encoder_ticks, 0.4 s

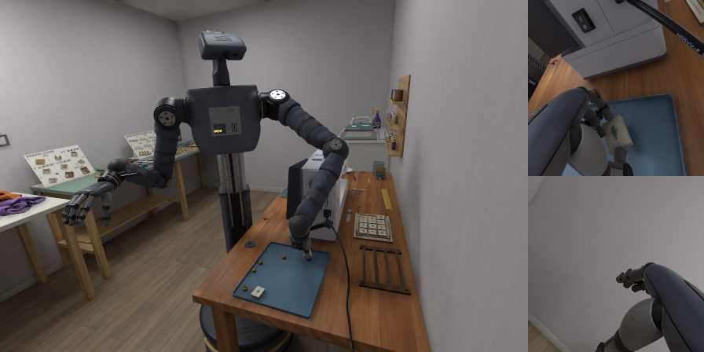R joints -20 17 28 132 23 -50 4, 448 -409 322, 52 -11 -85, 83 -17 53, 96, tips 15 -12 123, 21 106 124, 4 106 125, -13 107 122, -28 104 102. L joints 54 34 -108 76 -93 81 43, 338 268 29, 1 15 -99, 100 -10 0, 24, tips 17 -20 106, 16 -74 107, 7 -43 68, -10 -40 60, -21 -39 54. Torso joints 839. Base. Camera 1184 30 644, -95 10 -30, 13 99 -7
1825,2247,2365,3548,2315,1483,2089,96,15,-12,123,21,106,124,4,106,125,-13,107,122,-28,104,102,2667,2436,825,2911,994,2966,2539,24,17,-20,106,16,-74,107,7,-43,68,-10,-40,60,-21,-39,54,839,0,0,2048

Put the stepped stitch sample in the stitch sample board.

1825,2246,2366,3548,2315,1483,2089,96,15,-12,123,21,106,124,4,106,125,-13,107,122,-28,104,102,2628,2346,927,2818,1112,2914,2775,9,17,-28,104,17,-66,105,7,-43,63,-10,-41,58,-21,-40,52,839,0,0,2048
